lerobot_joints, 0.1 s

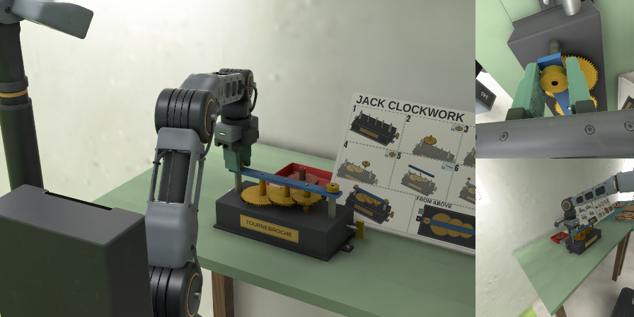R joints -15 27 78 0 75 -64, 551 129 146, 0 0 -100, 98 -20 0, 26. Torso joints 378. Base. Camera -885 -710 893, 79 46 -41, 49 -87 -3
{"j1.pos": -14.7, "j2.pos": 26.6, "j3.pos": 78.3, "j4.pos": 0.0, "j5.pos": 74.8, "j6.pos": -63.6, "grip.pos": 28, "t1.pos": 377.6, "forward.pos": 0.0, "left.pos": 0.0, "turn_left.pos": 0.0}

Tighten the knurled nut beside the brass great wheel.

{"j1.pos": -14.7, "j2.pos": 26.7, "j3.pos": 78.3, "j4.pos": -0.1, "j5.pos": 74.8, "j6.pos": -36.0, "grip.pos": 0, "t1.pos": 377.6, "forward.pos": 0.0, "left.pos": 0.0, "turn_left.pos": 0.0}
